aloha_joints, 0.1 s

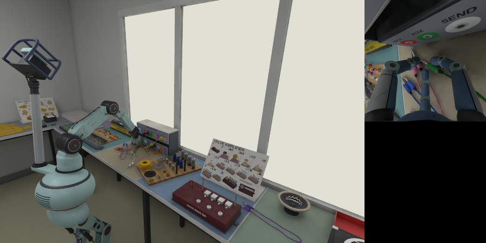R joints 11 51 88 -87 -26 -122, 682 -38 30, 61 30 -74, -66 -32 -68, 26, tips 0 -21 147, 18 10 147, -18 11 147. Torso joints 284. Base. Camera -872 -1080 857, 89 33 -31, 35 -94 2
[0.200, 0.882, 1.529, -1.510, -0.451, -2.133, 0.18, 0.000, -0.021, 0.147, 0.018, 0.010, 0.147, -0.018, 0.011, 0.147, 0.284, 0.000, 0.000, 0.000]

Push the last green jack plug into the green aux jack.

[0.202, 0.897, 1.526, -1.488, -0.455, -2.163, 0.18, 0.000, -0.022, 0.147, 0.019, 0.011, 0.147, -0.018, 0.011, 0.147, 0.284, 0.000, 0.000, 0.000]
